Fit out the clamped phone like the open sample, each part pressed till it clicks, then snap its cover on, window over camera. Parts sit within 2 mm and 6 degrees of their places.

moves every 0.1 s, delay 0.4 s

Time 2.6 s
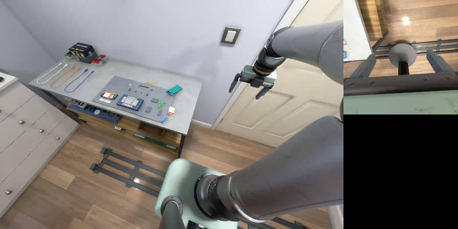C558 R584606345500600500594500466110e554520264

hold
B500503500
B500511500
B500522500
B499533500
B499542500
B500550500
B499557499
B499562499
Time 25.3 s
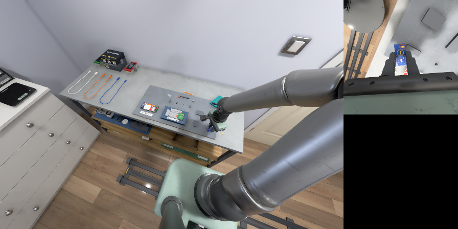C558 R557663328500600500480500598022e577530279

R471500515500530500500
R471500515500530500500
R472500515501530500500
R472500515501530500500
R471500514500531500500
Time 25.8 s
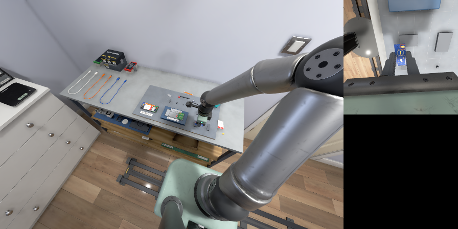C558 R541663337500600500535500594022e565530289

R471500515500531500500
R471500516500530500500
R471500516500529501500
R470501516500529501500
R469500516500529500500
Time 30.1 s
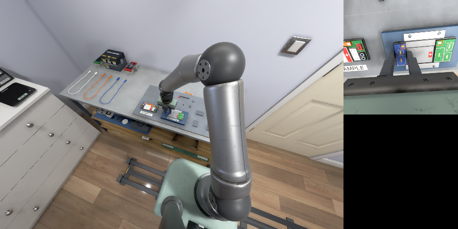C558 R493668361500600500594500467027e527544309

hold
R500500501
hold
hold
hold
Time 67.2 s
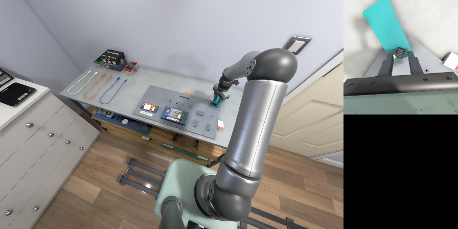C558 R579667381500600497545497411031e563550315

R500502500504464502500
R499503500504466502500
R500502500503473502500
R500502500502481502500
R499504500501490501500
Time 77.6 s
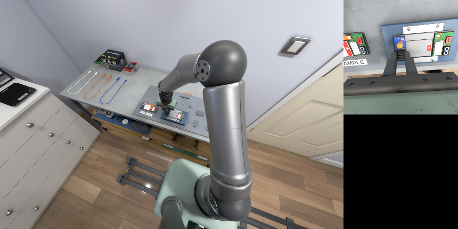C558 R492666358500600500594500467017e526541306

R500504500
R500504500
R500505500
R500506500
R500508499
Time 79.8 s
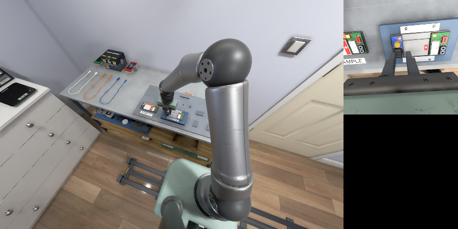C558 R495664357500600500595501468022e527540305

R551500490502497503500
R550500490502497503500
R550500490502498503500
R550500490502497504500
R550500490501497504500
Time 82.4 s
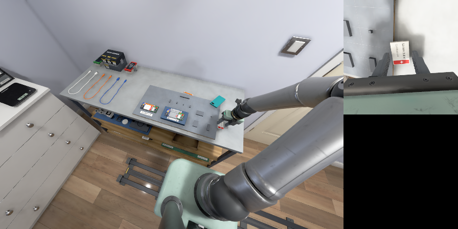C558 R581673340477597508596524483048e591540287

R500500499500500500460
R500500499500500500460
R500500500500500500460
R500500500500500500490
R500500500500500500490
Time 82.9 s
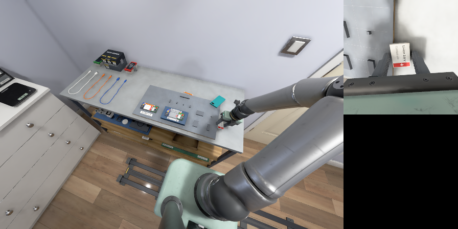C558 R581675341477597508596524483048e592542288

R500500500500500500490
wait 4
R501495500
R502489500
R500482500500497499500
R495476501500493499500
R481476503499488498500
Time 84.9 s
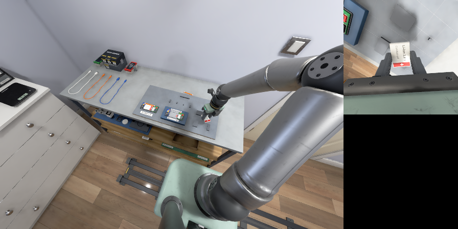C558 R552663346486599497592514537039e574534292

R457499508502477497500e482507515
R456500509503478498500
R456500509503479498500
R457501508503481498500
R461503508502485499500
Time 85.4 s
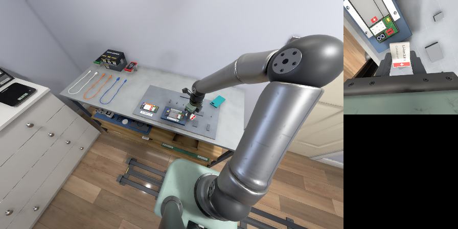C558 R528663351495600496567506574039e562536300

R472506506502490499500
R484508504501494499500
R493505501501497500500
hold
hold
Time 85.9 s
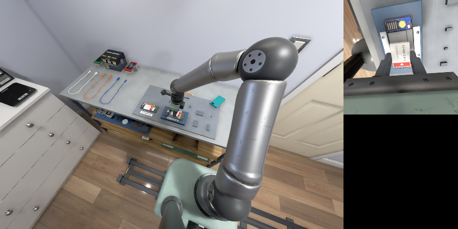C558 R505664356499600499537501593039e551541308

hold
R501503500
R501505500499499500500
R500506500
R500505500500500500500
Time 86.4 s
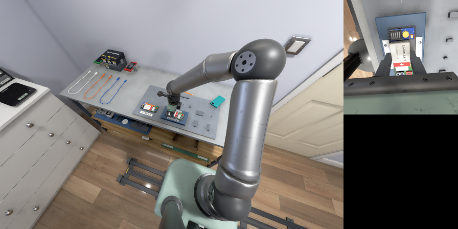C558 R503666356500600501533499594039e548543310

R500504499
R500504500
R500504500
R500506500
R500508500
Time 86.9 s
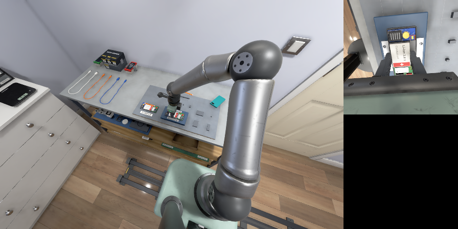C558 R503668356500600500533500594039e547544312

R500510500
R500512499
R500513499
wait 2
R501515499
hold
R501515499
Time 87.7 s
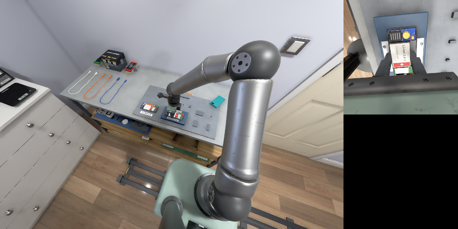C558 R503669357500600501533499594039e547544313

hold
hold
hold
R500506499
R500501500499500500510
R500500500499500500505
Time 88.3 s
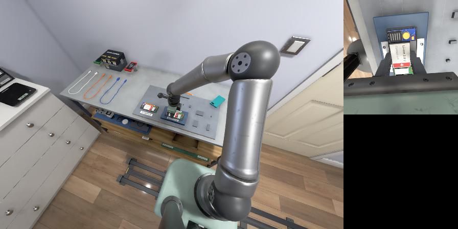C558 R503669357500600501533499595039e547545313

R500498500
R500494500
R501490501500501500500
R503488506500504500500
R507488513500509500500
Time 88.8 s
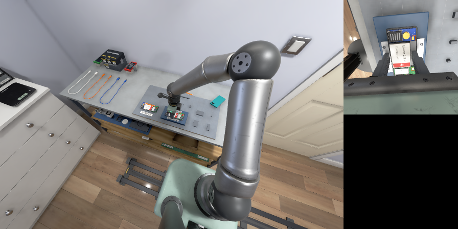C558 R503669356500600500533500595044e547545312

R513491523500515500500
R518496530500521500540
R518499533500524500540
R518500533500526499534
R517500533500527500500
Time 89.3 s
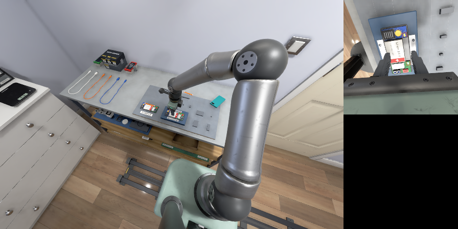C558 R505663360500600500542500591044e549543311

R517501531500528500500e502512512
R517501531500529500500e501512511
R517501530500529500500e499513511
R516500530501528500500e498513511
R516500531501528499500
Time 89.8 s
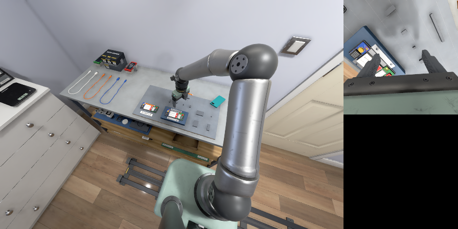C558 R515663378500600500579501561090e550548315

R517500531500528499500
R518501531500527500500
R518502532500527500500
R518505532500526500500
R515513527501523500500
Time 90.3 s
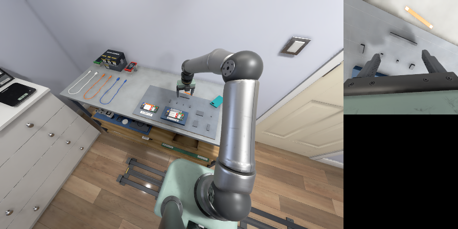C558 R524663395500600500599500510090e549555322

R511519520501519500500
R506519512500513500500
R503515505500508500500
R501508501
R500503500501501500500
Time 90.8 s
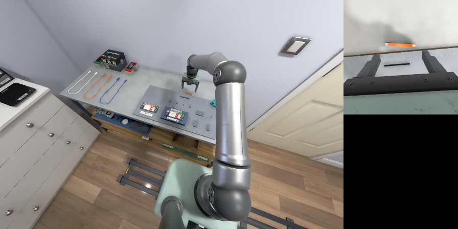C558 R533667411500600500593500463090e548568330

hold
hold
R499505500
R499509500
R499511500
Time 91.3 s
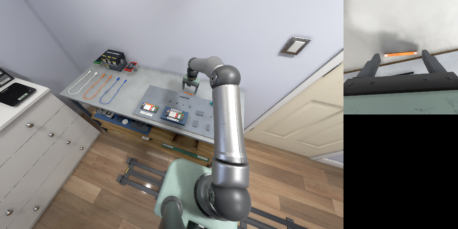C558 R534672413500600500588500453090e547574333

R500510500
R500508500
R500504501
R500502500
hold
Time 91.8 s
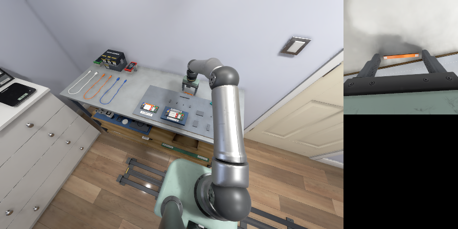C558 R534676413500600500588500453090e547575334

hold
R500500500500500500460
R500500500500500500460
R500500500500500500490
R500500500500500500490
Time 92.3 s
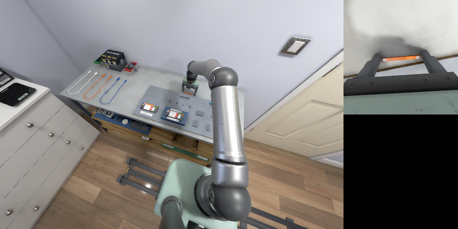C558 R534678413500600500588500453090e547576334

R500500500500500500490
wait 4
R500495500
R500489500
R500481499500499500500
R498475496
R491472484499498500500
R483474471500497500500
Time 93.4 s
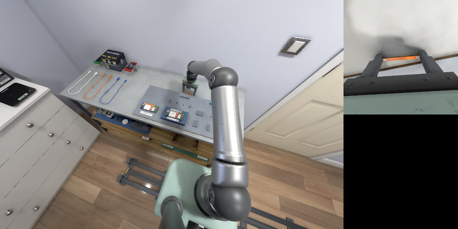C558 R534677413500600500588500453081e547576334

R477484461500497500500
R474495456499496500500
R473500454499496500500e493472479
R473500453500496500500e493474478
R474500454500496500500
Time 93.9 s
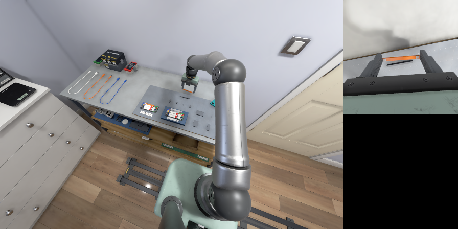C558 R530664406500600500590500456081e546563327

R473500455499496500500
R476501457499497500500
R479504463500498500500
R485507474500498500500
R492509485
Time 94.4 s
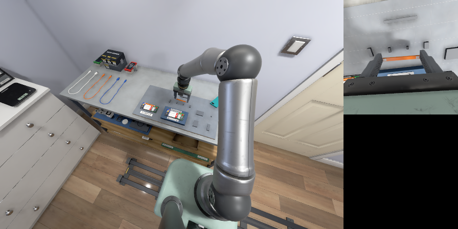C558 R516663381500600501593500463081e541547315

R497506494
hold
hold
hold
R500502501
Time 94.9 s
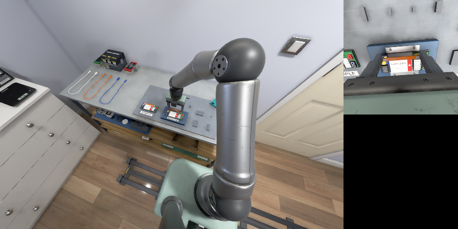C558 R506665364500600500594500467081e535541308

R500503501
R500504500
R500504500
R500505500
R500505500
R500505499
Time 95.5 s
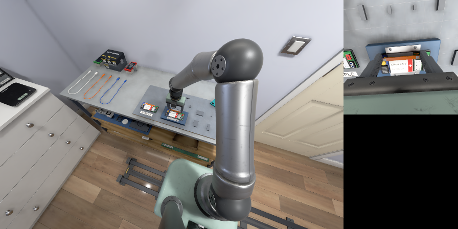C558 R506667364500600500594500467081e535542309

R500507499
R500509499
R500510499
hold
hold
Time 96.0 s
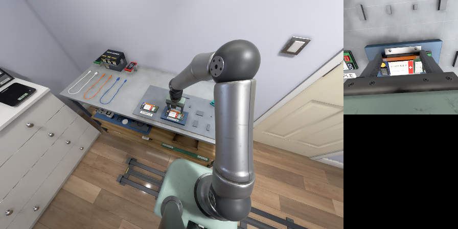C558 R506668364500600500594500467081e535543310

R500505499
R500500500500500500510
R500500500500500500505
R500499500
R500494500
R501490500
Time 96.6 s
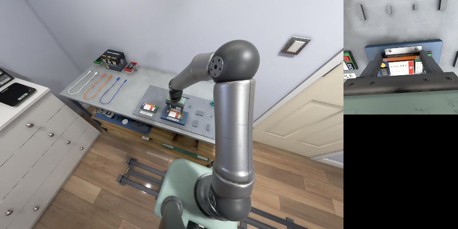C558 R506668364500600500594500467091e535543310

R509488503500501500500
R519488506499503500500
R533492511499505500500
R544497514498506500481
R550500516498507501500
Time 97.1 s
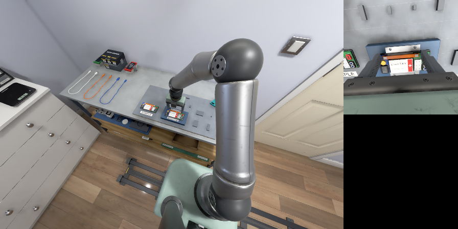C558 R506666364500600500594500467086e535542309

R550500516498508501500
R550500516498508500500
R550500515498509500500
R550500515498510500500
R550500516498509501500
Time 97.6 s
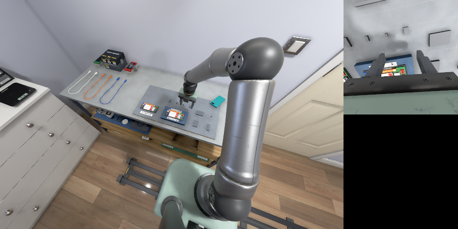C558 R528663371499600497590500457067e545541309

R550501516498509501500e527513508
R550500516498509501500
R550500516498509500500
R549502516498508500500
R546506514499507501500
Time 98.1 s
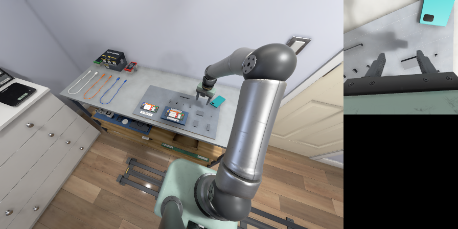C558 R555663380497600493581499442067e557546313

R539510512500505501500
R524514507500503500500
R511514503499502500500
R503509501
hold
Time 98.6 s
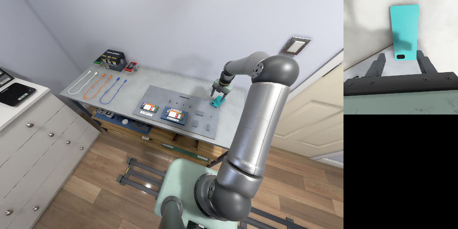C558 R582664388494599491572498430067e570556318

hold
hold
hold
R500505500
R500510501499501500500
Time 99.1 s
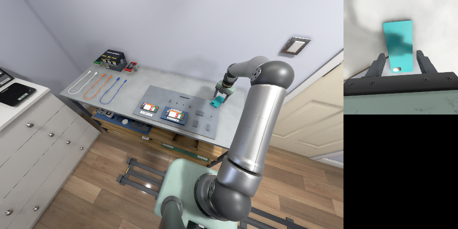C558 R586669389494599490570497429067e574562321

R500511501
R500510500
R500507500
R500505500
hold
hold
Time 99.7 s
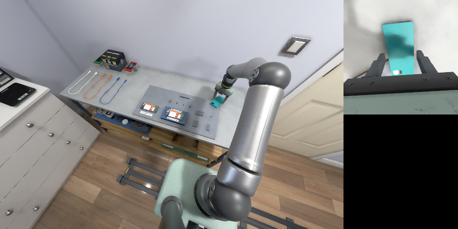C558 R586673389494599489569496428067e574564322

R500500500500500500460
R500500500500500500460
R500500500500500500460
R500500500500500500490
R500500500500500500490
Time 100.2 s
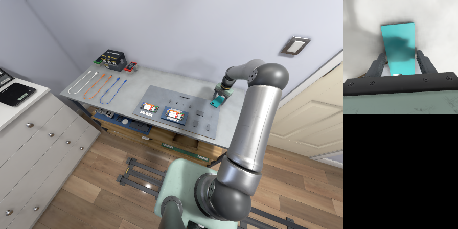C558 R586675389494599489569496428067e574565323

R500500500500500500490
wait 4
R500495500
R500489500500499500500
R498482500500496500500
R495479498500492500500
R483479493501486500500
R471483489501481500500
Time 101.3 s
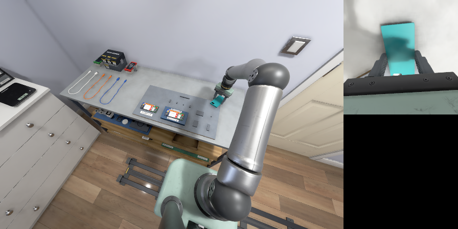C558 R586673389494599489570496428058e574565323

R465490486501477499500
R463497485501476500500
R463499485501475500500
R464500486501474500500
R465500486502473500500
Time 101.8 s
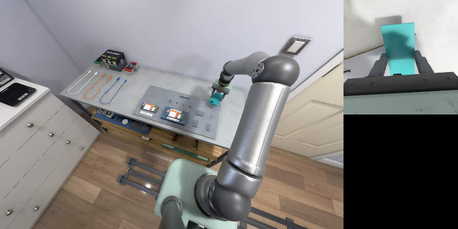C558 R575663385498599490588497452058e569554317

R465500487502473501500e493490492
R465500487501473501500e494492493
R466500487501473501500e493492494
R466499486501473501500e492492494
R466500486502473501500e492493494
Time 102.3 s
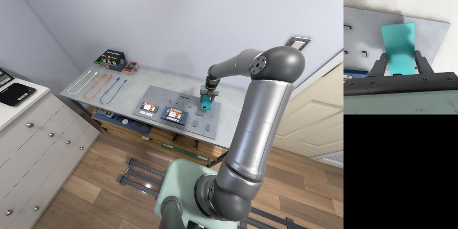C558 R557663378502600492600498495058e563548313

R466501486501473501500
R465500486501473501500
R464499486501473502500
R464500486501474502500
R463500486500475502500
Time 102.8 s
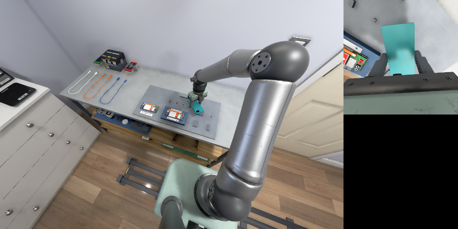C558 R538663370503600497589499546058e559543310

R462500485500476502500
R464501485501479501500
R467502487501482501500
R476504491500487501500
R486506495499493501500
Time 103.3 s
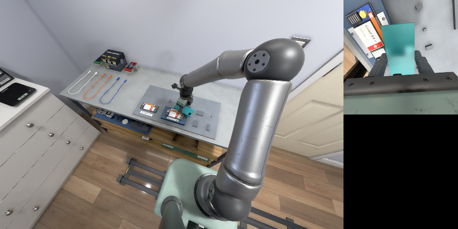C558 R518663362501600499556500583058e554542308

R494504497500497501500
R498501499
R500500500500500500500
hold
hold
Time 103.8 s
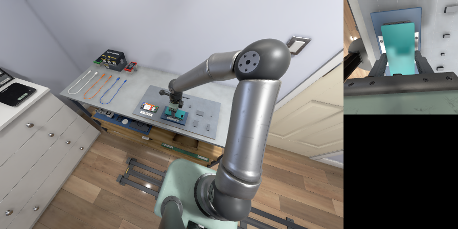C558 R505665357500600500534500594058e550543310

hold
R500504500
R500507500
R500507500
R501505500
R501505500
